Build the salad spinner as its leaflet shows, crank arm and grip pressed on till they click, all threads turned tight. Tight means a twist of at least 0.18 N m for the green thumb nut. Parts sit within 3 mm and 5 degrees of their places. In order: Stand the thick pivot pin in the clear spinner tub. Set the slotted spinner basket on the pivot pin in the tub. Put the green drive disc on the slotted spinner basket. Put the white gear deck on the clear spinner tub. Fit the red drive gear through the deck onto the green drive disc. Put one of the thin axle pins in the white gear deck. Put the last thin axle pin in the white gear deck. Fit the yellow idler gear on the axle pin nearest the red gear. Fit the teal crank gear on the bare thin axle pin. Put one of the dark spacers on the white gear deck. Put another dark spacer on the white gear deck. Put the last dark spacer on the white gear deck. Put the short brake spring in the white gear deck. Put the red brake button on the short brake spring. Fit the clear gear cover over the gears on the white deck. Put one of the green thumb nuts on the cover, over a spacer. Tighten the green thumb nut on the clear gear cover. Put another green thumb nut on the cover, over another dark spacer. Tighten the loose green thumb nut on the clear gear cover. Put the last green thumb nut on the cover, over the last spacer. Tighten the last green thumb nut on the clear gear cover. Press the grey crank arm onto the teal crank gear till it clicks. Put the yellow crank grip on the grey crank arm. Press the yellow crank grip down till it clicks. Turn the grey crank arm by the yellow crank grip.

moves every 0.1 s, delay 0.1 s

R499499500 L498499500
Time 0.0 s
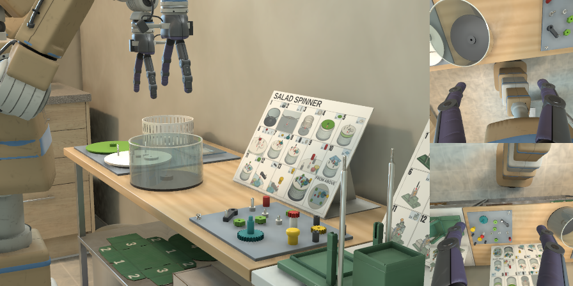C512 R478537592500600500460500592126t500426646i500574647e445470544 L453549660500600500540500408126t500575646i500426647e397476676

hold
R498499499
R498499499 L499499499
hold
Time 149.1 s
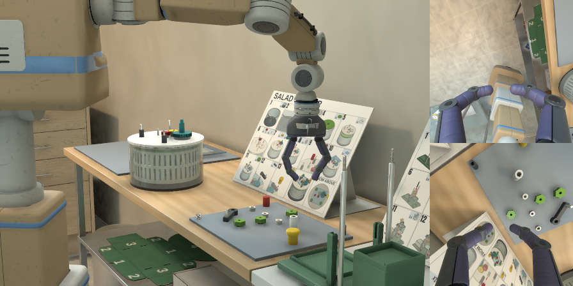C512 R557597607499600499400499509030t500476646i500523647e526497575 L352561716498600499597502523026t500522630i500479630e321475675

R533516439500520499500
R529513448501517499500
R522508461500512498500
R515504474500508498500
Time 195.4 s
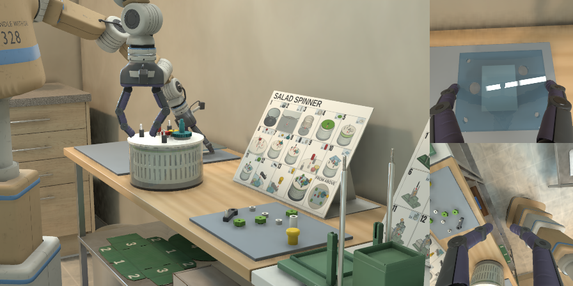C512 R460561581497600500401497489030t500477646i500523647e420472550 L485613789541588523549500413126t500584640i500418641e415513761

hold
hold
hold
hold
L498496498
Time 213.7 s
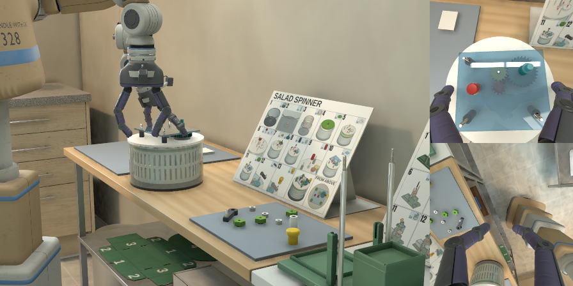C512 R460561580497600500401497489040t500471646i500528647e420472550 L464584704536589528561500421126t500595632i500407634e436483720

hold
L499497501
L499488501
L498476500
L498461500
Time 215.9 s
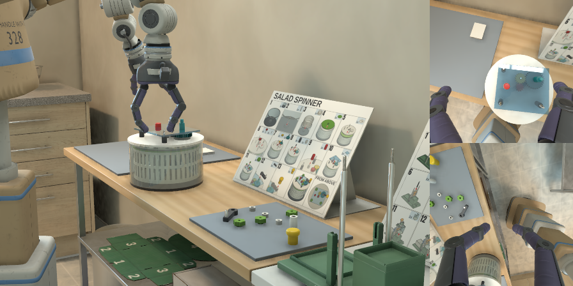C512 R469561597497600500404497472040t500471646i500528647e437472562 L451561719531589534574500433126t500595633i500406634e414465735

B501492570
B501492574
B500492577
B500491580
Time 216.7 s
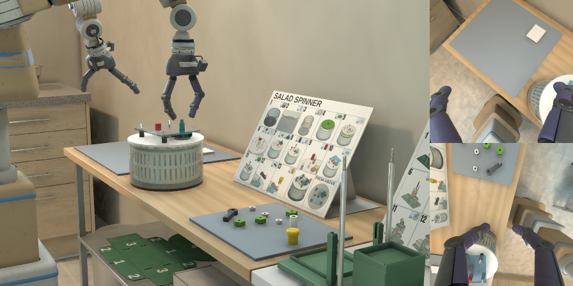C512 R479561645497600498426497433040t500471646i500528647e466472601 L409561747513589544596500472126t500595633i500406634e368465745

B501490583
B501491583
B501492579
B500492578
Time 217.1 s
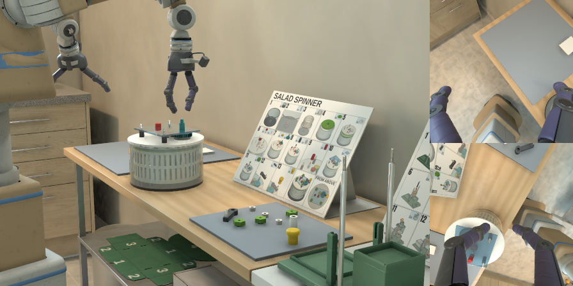C512 R475561671498600498444497417040t500471646i500528647e473472625 L383561754502589546600500497126t500595633i500406634e343465742

B500492572
B500492567
B500493562
B500494555
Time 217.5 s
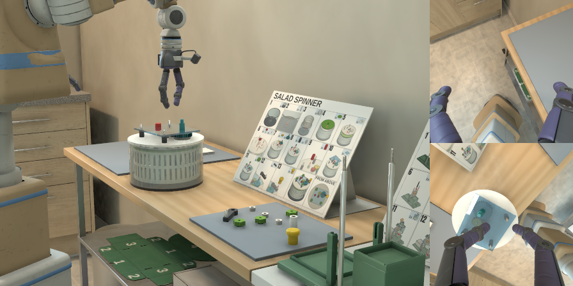C512 R466561692499600497463497407040t500471646i500528647e475472646 L359561754492589545599500517126t500595633i500406634e324465734

B501495548
B501495540
B500496534
B499497526
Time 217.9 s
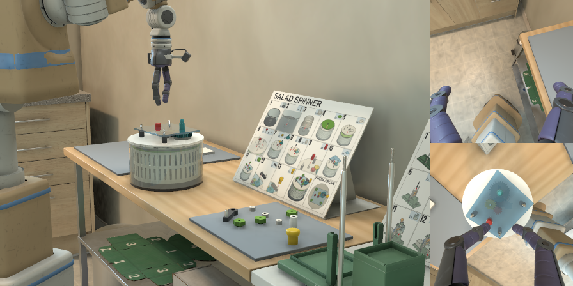C512 R459561705499600497475497403040t500471646i500528647e474472659 L344561752486589543595500530126t500595633i500406634e313465728

B500498517
B500499508
L500499499
hold
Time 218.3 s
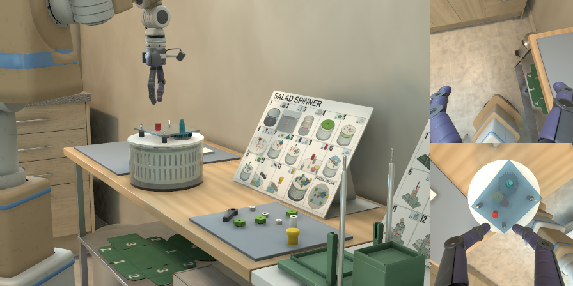C512 R456561709499600497480497402040t500471646i500528647e473472662 L340561750484589543594500534126t500595633i500406634e311465726

hold
R510504486
R522509472500501500500
R533515459501502500500
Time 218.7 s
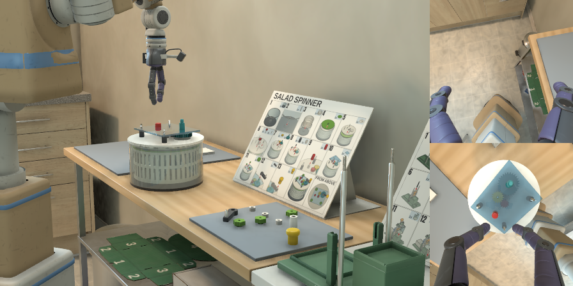C512 R459563705499600497480497402040t500471646i500528647e478473658 L339561750485589543594500534126t500595633i500406634e311465726

R540518451
R541520447500502500500
R540520445
R536520445500502499500
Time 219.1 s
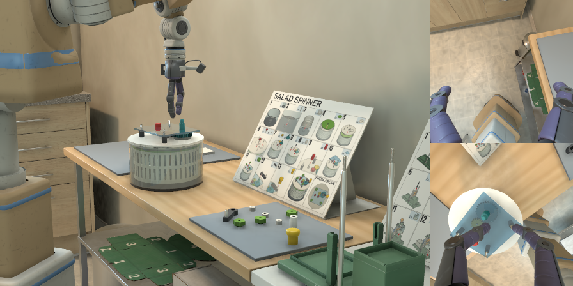C512 R475571685499600498477498403040t500471646i500528647e494478638 L340561750484589543594500534126t500595633i500406634e311465726

R534521443e523513448
R532521443500502500500e518517446
R531521442500502500500e514523441
R529521441500502499500e508525440
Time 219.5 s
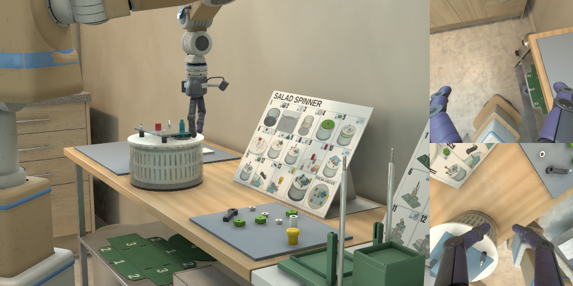C512 R490580662499600499474499403040t500471646i500528647e503486614 L340561750484589543594500534126t500595633i500406634e311466726

R527521439e502522440
R524520440500502499500e495518443
R522521438
R521522437500502499500
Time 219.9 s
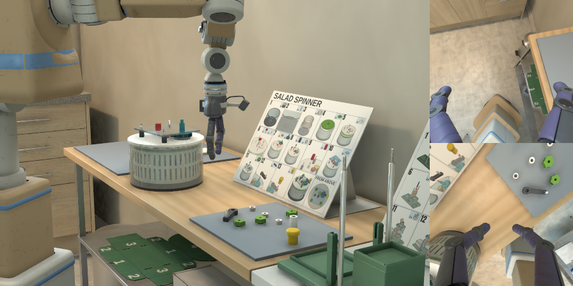C512 R501590637499600499472499404040t500471646i500528647e501494587 L340561750484589543594500534126t500595633i500406634e310466726

R519522437500502499500e483508452
R517522436500502499500
R515521439
R511517451501501499500
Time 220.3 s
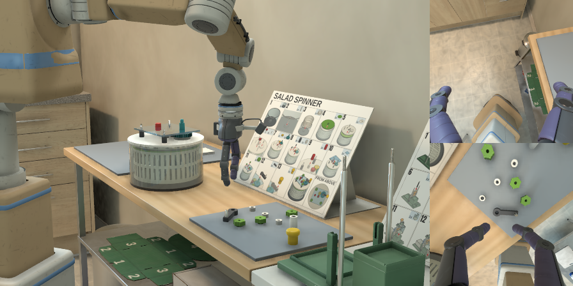C512 R510600610499600499469499405040t500471646i500528647e493497569 L340561750484589543594500534126t500595633i500406634e311466726

R508512464
R504505481
hold
hold
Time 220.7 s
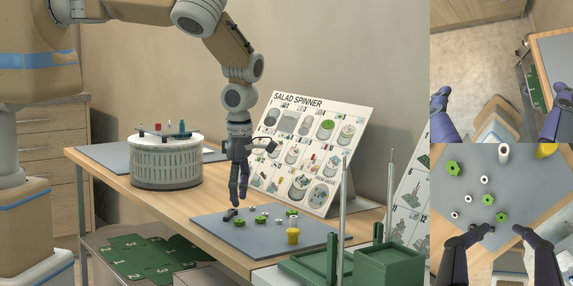C512 R513604598500600500469500405040t500471646i500528647e491497565 L340561750484589543594500534126t500595633i500406634e310466726

R498498500
hold
hold
R498499500
R498499501
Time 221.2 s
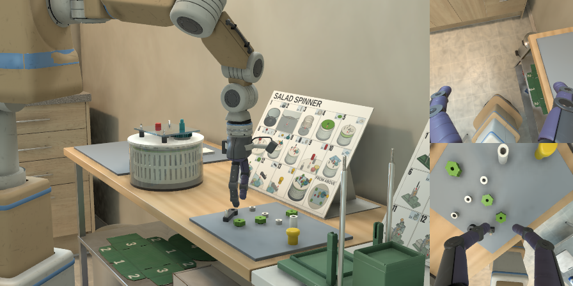C512 R513604598500600500469500405040t500471646i500528647e490497564 L340561750484589543594500534126t500595633i500406634e311466726

hold
hold
hold
R499508499
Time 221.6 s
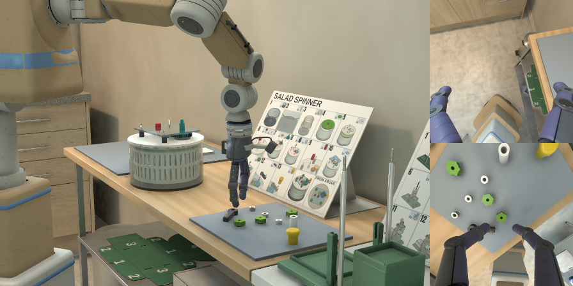C512 R513605598500600500469500405040t500471646i500528647e491497565 L340561750484589543594500534126t500595633i500406634e311466726

R499518499e512498518
R499524500e516499527
R498524500e515501528
R499518500
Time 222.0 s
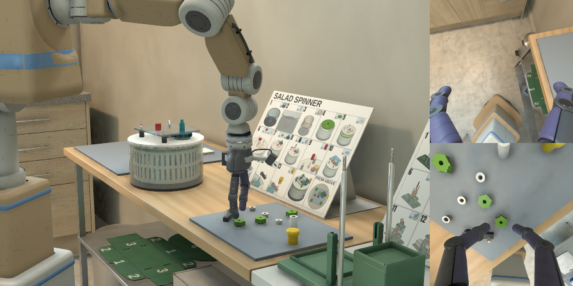C512 R513614598500600500469500405040t500471646i500528647e496496574 L340561750484589543594500534126t500595633i500406634e311466726

R498512499500499500500
R498506499
hold
hold
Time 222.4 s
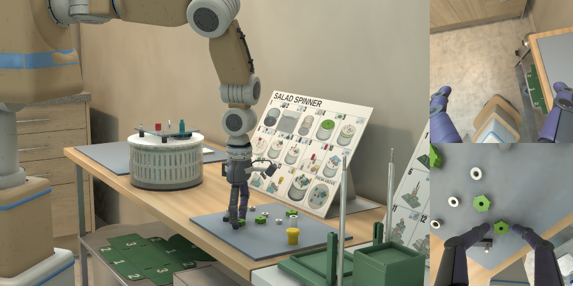C512 R512618598500600500470500405040t500471646i500528647e498497578 L340561750484589543594500534126t500595633i500406634e311466726

Rt500505500i500494500
hold
Rt500505500
Rt500505500i500494500
Rt500505500i500494500
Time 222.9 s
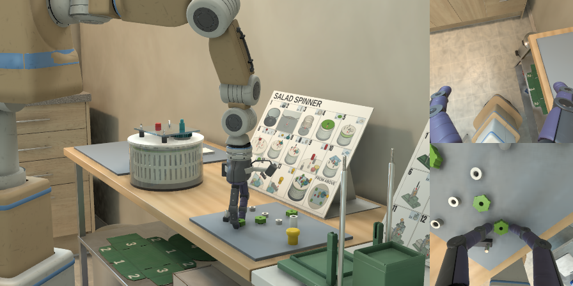C512 R512618598500600500470500405029t500477646i500522647e498497578 L340561750484589543594500534126t500595633i500406634e311466726

Rt500505500i500494500
Rt500505500i500494500
Rt500506498i500491496
Rt500512495i500481492
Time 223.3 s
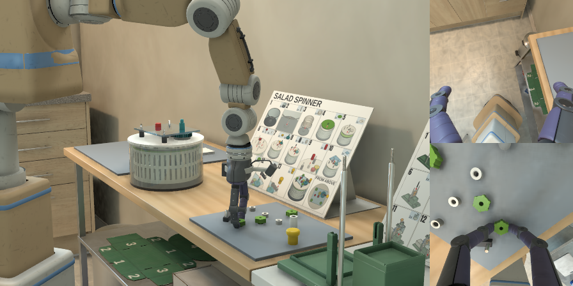C512 R512618598500600500470500405021t500481647i500518647e498497578 L340561750484589543594500534126t500595633i500406634e311466726

Rt500517492i500474487
R499497499
R499490499t500517493i500474488
R498483500
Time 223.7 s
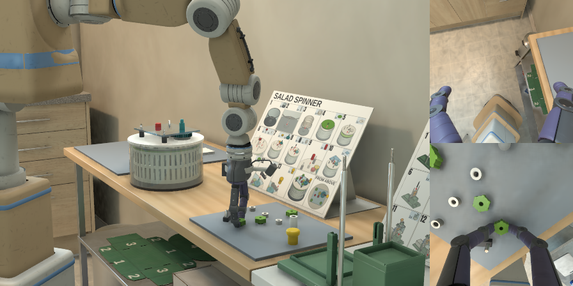C512 R513617598500600500469500405019t500482645i500517646e497497576 L340561750484589543594500534126t500595633i500406634e311466726

R498481500e496493488
R499483499e498492493
R499489499
hold
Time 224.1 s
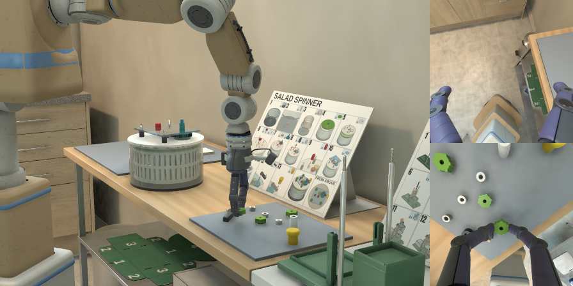C512 R512610598500600500469500405019t500482645i500517646e495494572 L340561750484589543594500534126t500595633i500406634e311466726

hold
hold
R494491514500491500500
R489484530500480500500
R484477544500469500500
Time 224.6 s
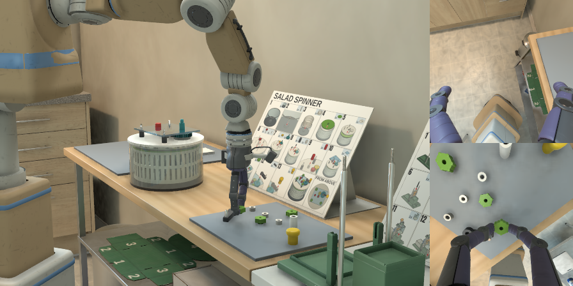C512 R511608602500600500478500402019t500482645i500517646e496494573 L340561750484589543594500534126t500595633i500406634e311466726

R480473553500463500500
R476471558500460500500
R475472558500459500500
R473473556500460500500
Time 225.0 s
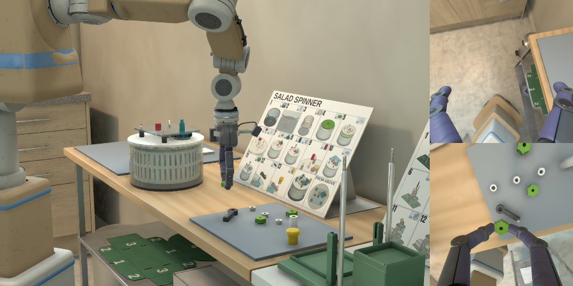C512 R503598624500600500530500405019t500482645i500517646e500495583 L340561750484589543594500534126t500595633i500406634e311466726

R471473556500459500500
R469473555500459500500
R467474553500460500500e505497559
R465475553500461500500e501488563
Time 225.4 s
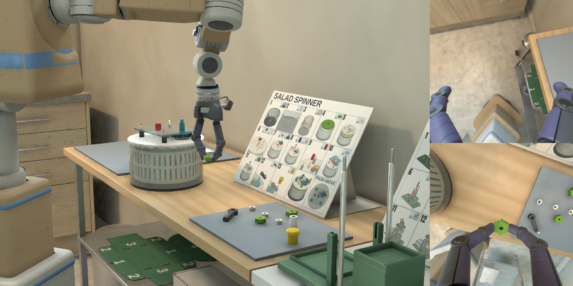C512 R491587648500600500579500439019t500482645i500517646e503495604 L340561750484589543594500534126t500595633i500406634e311466726

R464475552500461500500e494477566 Le501501500
R462475550500460500500e487470565
R460475548500460500500e480469562
R460478545500462500500e475473557
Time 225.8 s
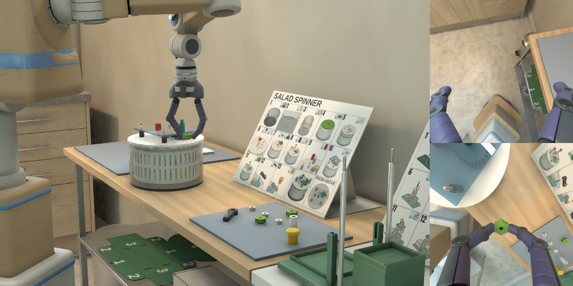C512 R476577670501600500600499494019t500482645i500517646e499484631 L340561750484589543594500534126t500595633i500406634e311466726

R464483540499466500500e473482550
R474495528500476501500e479493534
R485507514500488501500e489505519
R494508504501496500500e496506508
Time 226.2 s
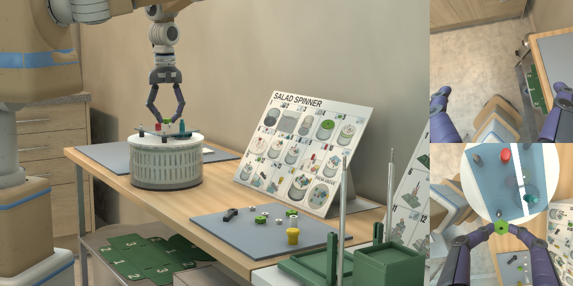C512 R464572684501600499594500533019t500482645i500517646e491479645 L340561750484589543594500534126t500595633i500406634e311466726

R499503500501499500500
R500500498
hold
hold
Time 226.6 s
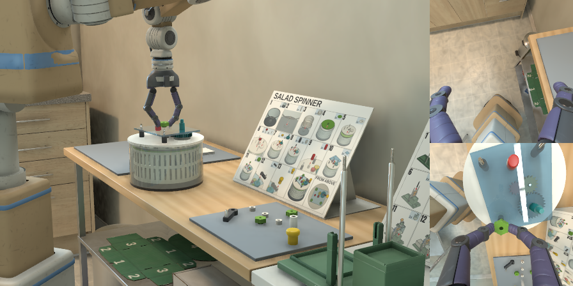C512 R463575685500600500593500537019t500482645i500517646e490480647 L340561750484589543594500534126t500595633i500406634e311466726

hold
R499500498
R500501498
R500502498
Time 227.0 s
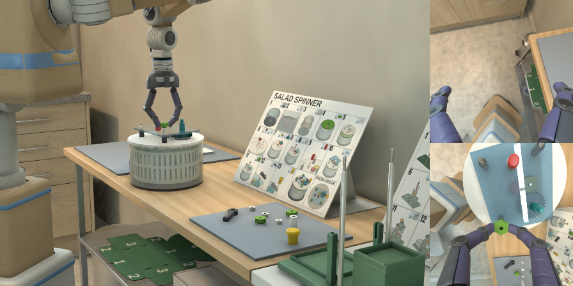C512 R463576685500600500593500537019t500482645i500517646e490481646 L340561750484589543594500534126t500595633i500406634e311466726

R500504498
R499506499
R499506499
hold
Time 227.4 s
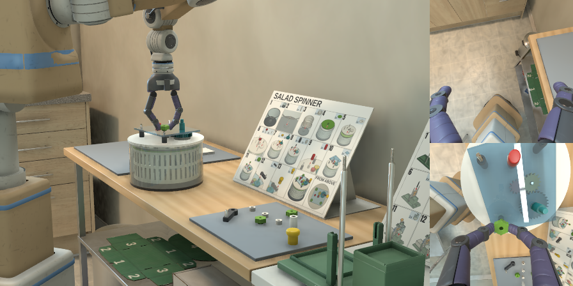C512 R463578685500600500593500537019t500482645i500517646e490482647 L340561750484589543594500534126t500595633i500406634e311466726

R500500499
hold
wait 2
R499499499500524500500i500476489
R499499499500548500500
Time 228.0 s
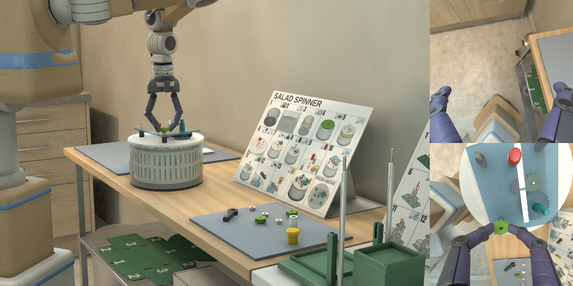C512 R463579685500600500594500535018t500482646i500517646e490483647 L340561750484589543594500534126t500595633i500406634e311466726

R500499499500560500500
R500499499500559500500t500515494i500477490
R500499499500559500500e501504500
R500499499500559500500e497497503
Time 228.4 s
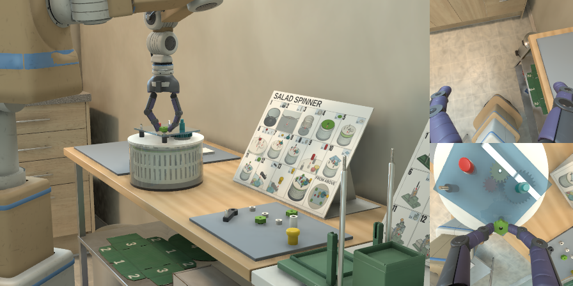C512 R463579685500600499588500452019t500481646i500517646e491486646 L340561750484589543594500534126t500595633i500406634e311466726

R500499499500559500500i500478491
R500499499500559500500
R501499499500559500500e498499502
R501499498500560499500
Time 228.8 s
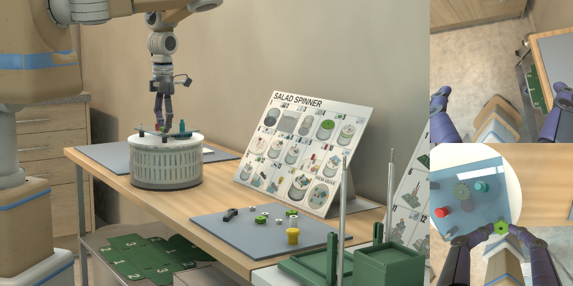C512 R463579685499600500522500403019t500481646i500517646e491486646 L340561750484589543594500534126t500595633i500406634e311466726

R500499498500560499500e499500502
R500499498500561500500
R500499498500561500500e500498501
R500499498500560500500
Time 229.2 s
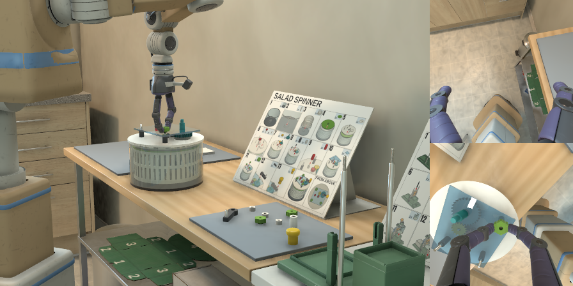C512 R463579685500600500440500420019t500481646i500517646e491486646 L340561750484589543594500534126t500595633i500406634e311465726

R500499498500560500500
R499499498500559500500e500499501
R499499497500559501500e498494502
R499499497500559501500
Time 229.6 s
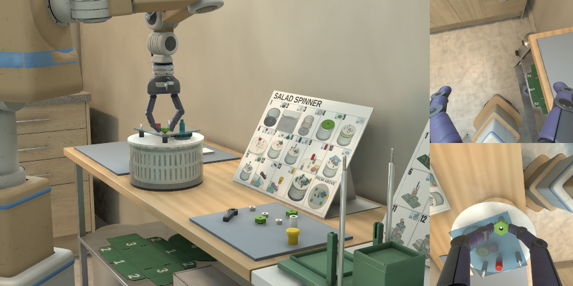C512 R463579685500600501400500494019t500481646i500517646e491485646 L340561750484589543594500534126t500595633i500406634e311465726

R499499497499559500500
R499499497499559500500e498500503
R499499497500560500500
R499499497500560500500e498502502
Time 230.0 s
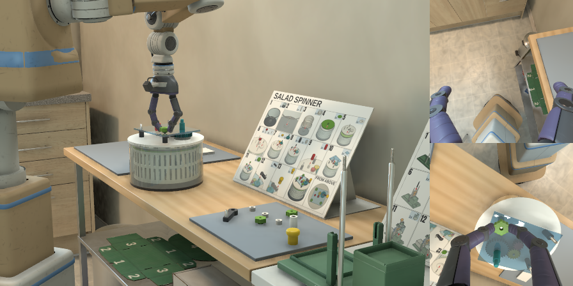C512 R464579685500600501430500571019t500482646i500517647e491486646 L340561750484589543594500534126t500595633i500406634e311465726

R498499497500560501500e497499503
R498499498500560501500
R498499498500560500500e497501504
R499499498500556500500t500511496i500482493
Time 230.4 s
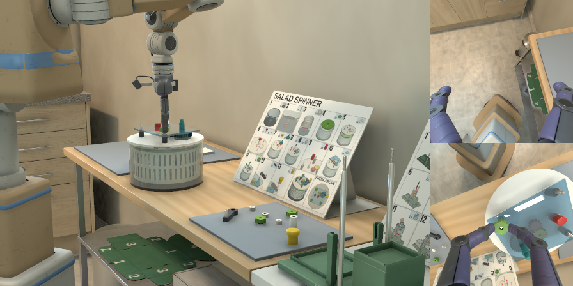C512 R463579685500600501509499600019t500482645i500517647e491486646 L340561750484589543594500534126t500595633i500406634e311466726

R499499498500535500500t500504499i500494498
R499498499500514500500t500499500i500501500
Rt500497500i500503500
R499497499t500495500i500505500
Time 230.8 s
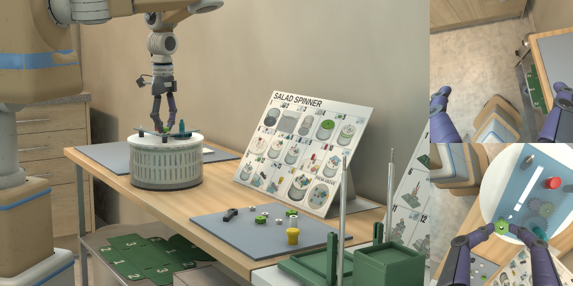C512 R463579685501600500550499587022t500480646i500519647e491486646 L340561750484589543594500534126t500595633i500406634e311466726

Rt500492500i500508500
R499497499500496500500t500495500
R499498499500475500500i500503500
R499498499500453500500e498493502
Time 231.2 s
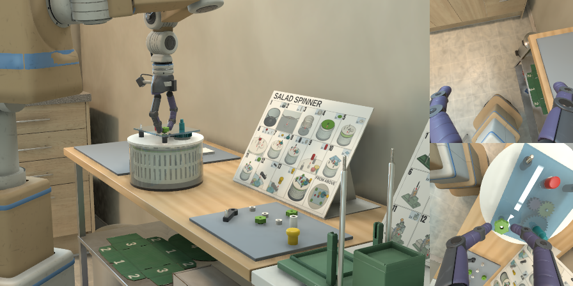C512 R463578685501600500545500589036t500474646i500526647e491486646 L340561750484589543594500534126t500595633i500406634e311466726

R499498499500442500500
R498498499500441500500
R498499499500439500500
R499499499500440500500e497493503
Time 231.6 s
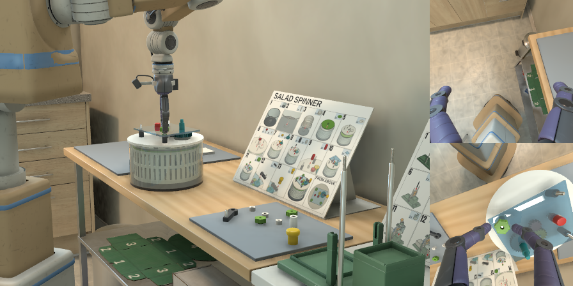C512 R463578685500600500465500594036t500474646i500526647e491483646 L340561750484589543594500534126t500595633i500406634e311466726

R499499499500440500500
R499498499500440500500
R499499499500441500500
R500498499500440499500e496492504
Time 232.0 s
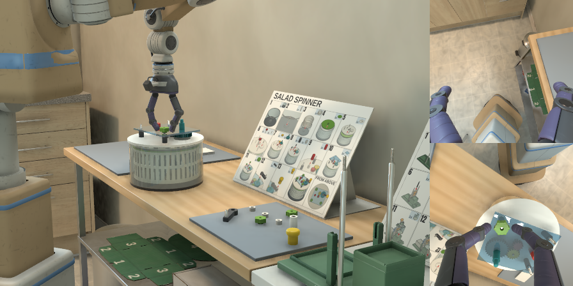C512 R463578685499600500406499533036t500474646i500526647e490481647 L340561750484589543594500534126t500595633i500406634e311466726

R499498499500440499500
R498498499500439500500
R499499500500440500500
R500499499500440500500
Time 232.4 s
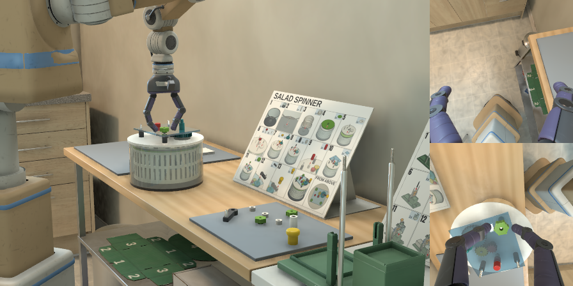C512 R463578685499600500414499449036t500474646i500526647e489478648 L340561750484589543594500534126t500595633i500406634e311466726

R499498499500440500500
R499498499500440500500e500503501
R499498499500439500500
R499499499500439500500
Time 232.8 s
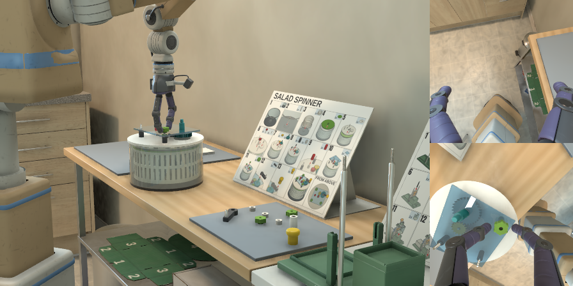C512 R463578685500600499483499401036t500474646i500526647e489478648 L340561750484589543594500534126t500595633i500406634e311466726

R499499499501439500500e499503502
R499499499501440500500
R499499499500441500500
R499498499500440500500e497499503
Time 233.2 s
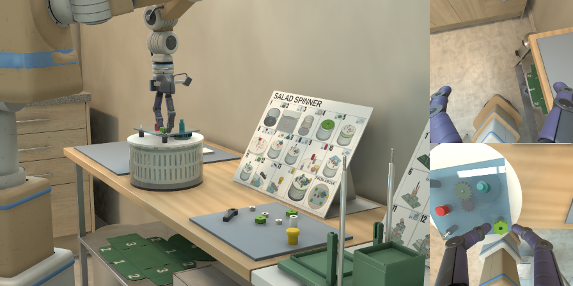C512 R463578685500600500565500424036t500474646i500526647e488477648 L340561750484589543594500534126t500595633i500406634e311465726

R499498499500440500500e500503501
R499498499500443500500
R499499499500463500500
hold
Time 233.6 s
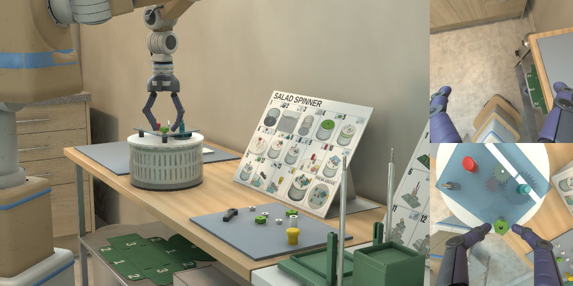C512 R463578685500600499600500495036t500474646i500526647e488477648 L340561750484589543594500534126t500595633i500406634e311465726

R499499499501498500500
hold
hold
R499498499
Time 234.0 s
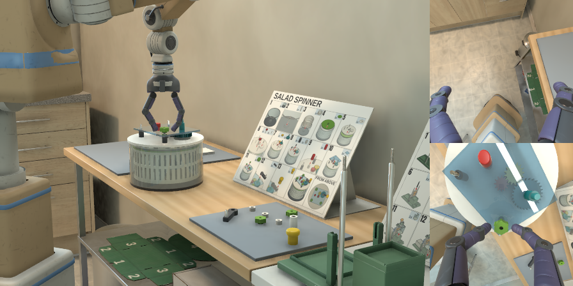C512 R463578685500600500600500500036t500474646i500526647e489477648 L340561750484589543594500534126t500595633i500406634e311465726

hold
Rt500504500i500494499
R499500498
Rt500504500
Rt500504500i500495500
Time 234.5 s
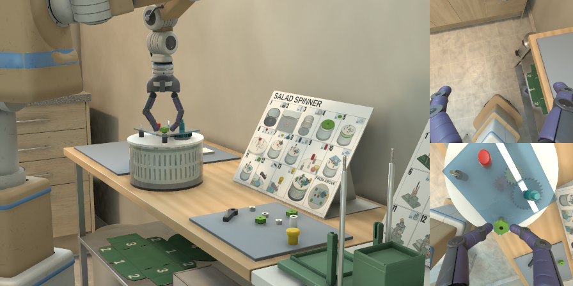C512 R463578685500600500600500500028t500477646i500522646e489478648 L340561750484589543594500534126t500595633i500406634e311465726

R499499498500514500500t500504500i500496500
R499499498500537500500t500504500i500496500
R499499499500554500500t500499500i500499500
R499499499500559500500t500505498i500491497
